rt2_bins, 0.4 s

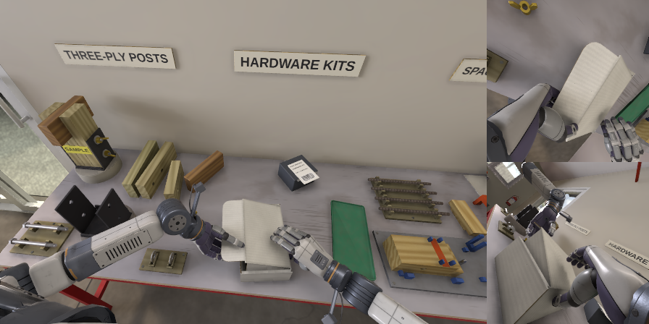R 436 -8 93, 40 65 -65, 14 65 74, 78, tips 16 1 125, 21 94 125, 4 94 125, -12 95 122, -27 93 108. L 393 123 116, 4 -94 -33, -20 -33 92, 28, tips 14 -22 124, 20 -66 125, 4 -65 125, -13 -66 122, -27 -68 109. Base. Head 17 46. Camera 126 24 759, 67 21 -72, 30 -96 0

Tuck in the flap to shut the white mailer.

0 128 129 128 122 129 131 51 128 128 128 128 128 128 128 128 128 128 128 128 128 128 128 129 129 121 178 137 123 195 129 127 128 129 128 128 128 128 128 128 131 128 128 131 128 128 128 128 128 128
